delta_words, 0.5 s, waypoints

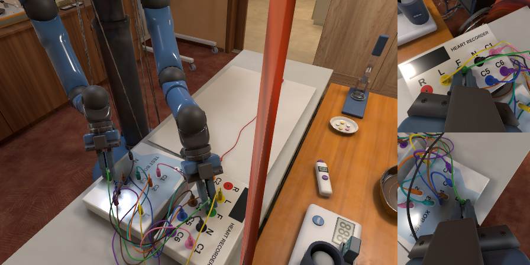R -279 611 520, 13 80 -58, -98 0 -21, 12. L 20 597 400, 20 81 -56, -94 0 -34, 12. Base. Camera 677, -1 66 75, 100 1 0

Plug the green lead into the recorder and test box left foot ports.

R down 20 tipaway 2 tipleft 1 close 12 L left 1 down 23 tipaway 1 tipleft 1 close 12 B500500500
